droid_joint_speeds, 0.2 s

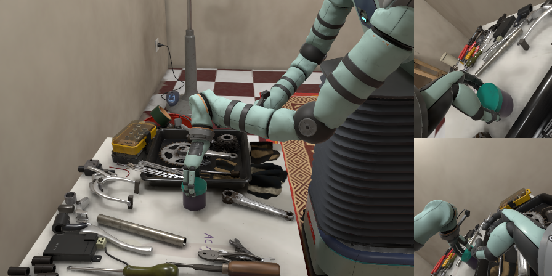R joints 32 35 -49 88 36 30 66, 505 -37 496, 17 99 0, 99 -17 0, 12, tips 14 22 90, 15 57 91, 6 36 62. L joints 54 2 -17 67 21 -130 152, 579 149 418, -5 -1 -100, -17 -98 2, 60, tips 13 -4 105, 18 -76 106, 3 -76 105. Torso joints 24. Camera 483 937 969, 7 -88 -46, -100 -8 0

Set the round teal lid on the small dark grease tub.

[0.00, 0.00, 0.00, 0.00, 0.00, 0.00, 0.00, 0.85, 0.000, 0.000, 0.000, 0.000, 0.000, 0.000, 0.000, 0.000, 0.000, -0.02, 0.00, -0.02, 0.02, -0.02, 0.01, 0.01, 0.44, 0.000, 0.000, 0.000, 0.000, 0.000, 0.000, 0.000, 0.000, 0.000, 0.000]
